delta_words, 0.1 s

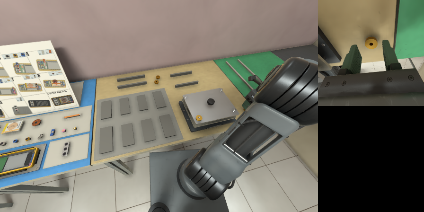R 468 508 366, 0 100 0, 97 0 25, 45. Base. Head -4 54. Camera 548, 0 81 58, 100 0 0

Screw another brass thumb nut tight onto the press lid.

R left 1 down 14 tipaway 0 B500500500
